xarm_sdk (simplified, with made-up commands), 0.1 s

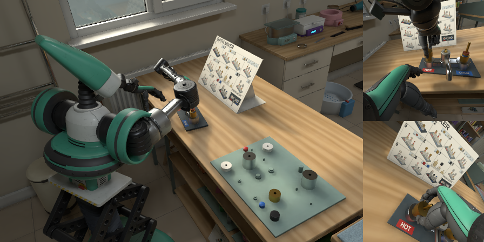R 656 -44 88, 1 2 -100, 75 -66 0, 33, tips 14 23 124, 24 70 125, 6 71 125, -10 42 56, -22 41 51. L 529 54 73, -6 -46 -89, -97 23 -5, 96, tips 15 12 123, 21 -106 124, 4 -106 125, -13 -107 122, -28 -104 102. Base. Camera -527 -834 927, 67 47 -58, 51 -85 -10
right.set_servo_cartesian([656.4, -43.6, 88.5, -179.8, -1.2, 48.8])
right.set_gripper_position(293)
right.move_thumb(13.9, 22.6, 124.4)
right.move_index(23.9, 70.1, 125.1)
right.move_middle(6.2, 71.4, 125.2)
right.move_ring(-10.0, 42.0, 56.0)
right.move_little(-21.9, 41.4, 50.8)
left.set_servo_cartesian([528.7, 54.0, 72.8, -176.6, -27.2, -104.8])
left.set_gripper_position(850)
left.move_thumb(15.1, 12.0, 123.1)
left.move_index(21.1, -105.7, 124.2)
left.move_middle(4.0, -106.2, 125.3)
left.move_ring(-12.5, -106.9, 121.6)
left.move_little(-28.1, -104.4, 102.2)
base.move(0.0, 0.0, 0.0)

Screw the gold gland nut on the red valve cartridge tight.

right.set_servo_cartesian([656.8, -43.9, 87.9, -179.8, -0.3, 24.7])
right.set_gripper_position(177)
right.move_thumb(13.9, 22.9, 124.4)
right.move_index(23.8, 70.0, 125.1)
right.move_middle(6.2, 71.3, 125.1)
right.move_ring(-10.1, 42.2, 55.9)
right.move_little(-21.5, 41.5, 50.7)
left.set_servo_cartesian([529.1, 54.0, 73.1, -176.6, -27.2, -104.8])
base.move(0.0, 0.1, 0.0)
